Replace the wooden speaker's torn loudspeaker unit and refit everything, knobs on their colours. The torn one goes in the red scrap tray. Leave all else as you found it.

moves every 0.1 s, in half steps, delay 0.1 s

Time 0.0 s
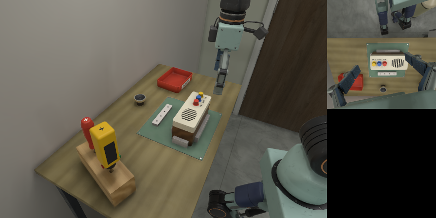C540 R545583386499600500478500403138e604495324

hold
R500496500
R500488500e500488500
R500476500e500474500
R500466500e500462500
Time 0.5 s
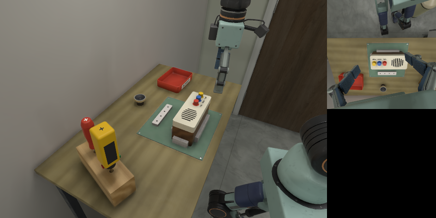C540 R545581386499600500478500403138e604494323

R500456500e500458500
R500448500e503458499
R500450500e503460499
R500456500e500460500
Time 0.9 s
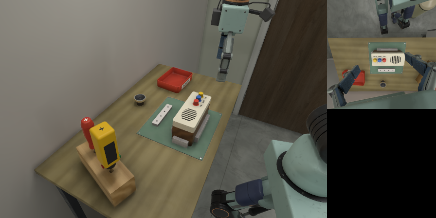C540 R545571386499600500478500403138e605485323

R500458500e498458499
R500460500e498458499
R500462500e499458502
R500462500e499458502
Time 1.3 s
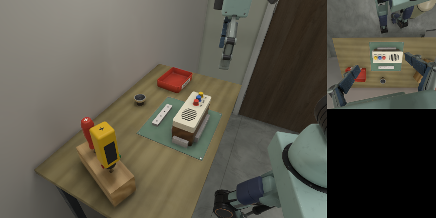C540 R545561386499600500478500403138e605476323

R500460500e500458500
R500458500e500458500
R500458500e500460500
R500458500e500460500
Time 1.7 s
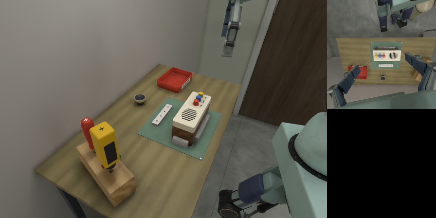C540 R545551386499600500478500403138e605465323

R500460500e500460500
R500460500e500458500
R500460500e500458500
R500464500e497460501
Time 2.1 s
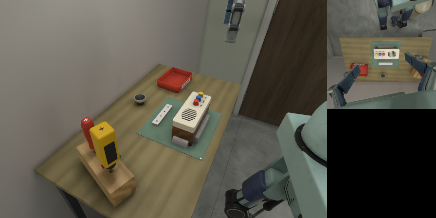C540 R545542386499600500478500403138e605456323

R498470499e497460501
R498480499e497468501
hold
hold
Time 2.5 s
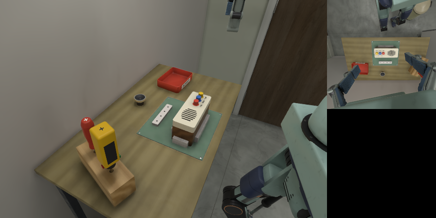C540 R545538386499600500478500403138e604449324

hold
hold
hold
R499510504500492500460
R498522506500484500460
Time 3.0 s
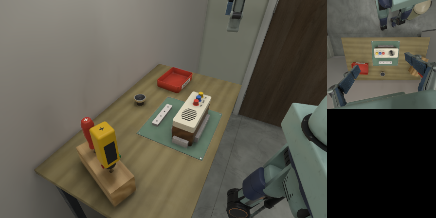C540 R545538386499600500478500403138e604450323

R494534508500476500460
R494542513500470500460
R493550514500466500460
R493550514500466500460
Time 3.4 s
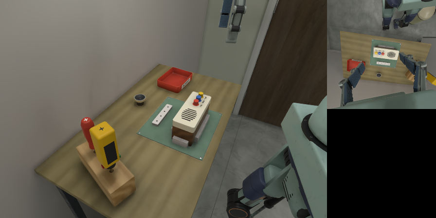C540 R544545388499600500495500400107e600449325

R494548513500466500460
R494548513500466500460
R494550513502466501471
R493550514502466501500
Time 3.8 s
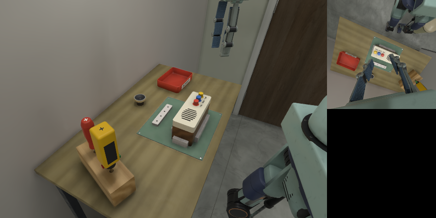C540 R543556391500600499521499402049e591450328

R494550513500466500500
R494550513500466500500
R493550514500466500500
R494548513502466501500
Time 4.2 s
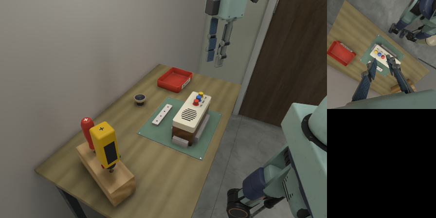C540 R541569394500600499548499412034e578452332

R494550513502464501500
R494550513500464500500
R494548513500466500500
R493550514500466500500
